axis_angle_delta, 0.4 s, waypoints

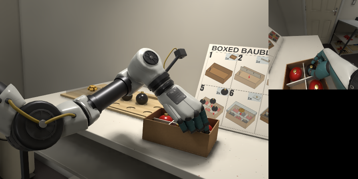R 529 -596 62, 47 -27 -84, -51 -86 0, 8, tips 15 30 124, 15 63 125, 7 43 69, -10 41 60, -22 40 54. Base. Camera -86 -769 315, 82 51 -25, 54 -84 5

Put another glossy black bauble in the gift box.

position: 0.6 1.0 4.2; rotation: 0.04 0.03 1.00 2.2; gripper: 0.8; thumb: 0.0 0.1 0.0; index: 0.0 0.0 0.0; middle: -0.1 0.0 0.2; ring: 0.0 -0.1 0.6; little: 0.1 -0.1 0.6
base: 0.0 0.0 0.0
